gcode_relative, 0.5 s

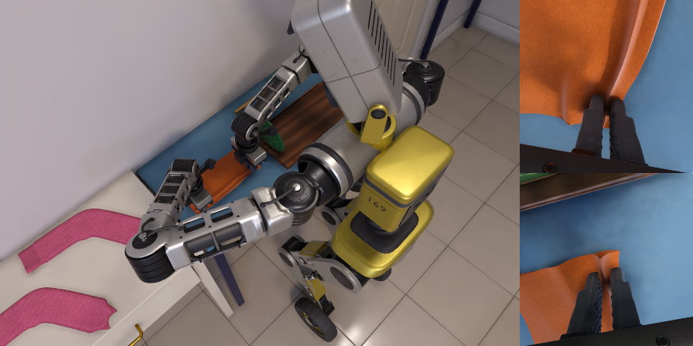R 348 107 794, 3 0 -100, -100 3 -3, 10. L 353 312 794, 2 0 -100, -100 3 -2, 8. Base. Camera -206 489 1796, 43 -32 -84, -69 -72 -8

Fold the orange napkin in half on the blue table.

T1 G91 G1 X9.1 Y0.0 Z-0.3 A0.0 B0.4 C0.0 S30.5
T2 G91 G1 X9.5 Y-0.8 Z-0.5 A0.0 B0.0 C0.0 S31.2
